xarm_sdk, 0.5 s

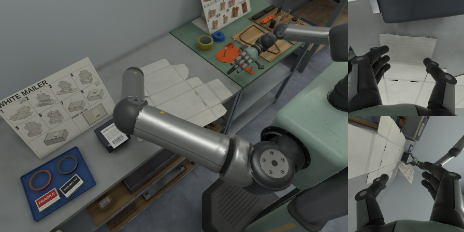R 498 -226 156, 4 97 -25, -44 25 86, 76, tips 0 -50 145, 23 44 146, 0 44 146, -23 44 146. L 611 279 48, -2 0 -100, 98 -18 -2, 76, tips 0 49 145, 23 -45 147, 0 -45 147, -23 -45 147. Base. Camera 59 516 961, 43 -35 -83, -65 -76 -2
right.set_servo_cartesian([498.1, -225.9, 155.6, 106.4, 26.1, -175.3])
right.set_gripper_position(511)
right.move_thumb(0.0, -49.6, 144.7)
right.move_index(23.0, 44.0, 146.5)
right.move_middle(0.0, 44.0, 146.5)
right.move_ring(-23.0, 44.0, 146.5)
left.set_servo_cartesian([610.7, 279.0, 47.8, -179.0, -0.1, 79.9])
left.set_gripper_position(516)
left.move_thumb(0.0, 49.5, 145.1)
left.move_index(23.0, -44.7, 146.9)
left.move_middle(0.0, -44.7, 146.9)
left.move_ring(-23.0, -44.7, 146.9)
base.move(0.0, 0.0, 0.0)

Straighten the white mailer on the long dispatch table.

right.set_servo_cartesian([542.3, -85.4, 135.7, 135.8, 24.3, -136.3])
right.set_gripper_position(469)
right.move_thumb(0.0, -46.5, 144.9)
right.move_index(23.0, 43.0, 146.5)
right.move_middle(0.0, 43.0, 146.5)
right.move_ring(-23.0, 43.0, 146.5)
left.set_servo_cartesian([610.7, 279.9, 47.6, -179.0, 0.0, 80.0])
left.set_gripper_position(384)
left.move_thumb(0.0, 34.5, 144.2)
left.move_index(23.0, -36.3, 145.9)
left.move_middle(0.0, -36.3, 145.9)
left.move_ring(-23.0, -36.3, 145.9)
